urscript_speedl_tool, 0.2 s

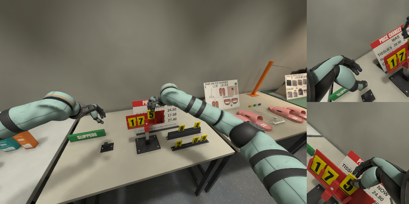R -14 344 480, -23 97 9, -31 -16 94, 13, tips 12 29 105, 21 55 105, 7 54 106. L -247 326 381, 31 94 15, 25 7 -97, 26, tips 13 -20 105, 20 -59 105, 5 -58 105. Base. Camera 628, 0 52 86, 100 0 0

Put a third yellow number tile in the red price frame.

speedl(in_tool([-0.011, -0.010, 0.059, 0.00, 0.00, 0.00]), a=5) # right
rq_move(220) # right
set_thumb([0.000, 0.000, 0.000]) # right
set_index([0.000, 0.000, 0.000]) # right
set_middle([0.000, 0.000, 0.000]) # right
speedl(in_tool([0.000, 0.000, 0.000, 0.00, 0.00, 0.00]), a=5) # left
rq_move(173) # left
set_thumb([0.000, 0.000, 0.000]) # left
set_index([0.000, 0.000, 0.000]) # left
set_middle([0.000, 0.000, 0.000]) # left
set_base([0.000, 0.000, 0.00])
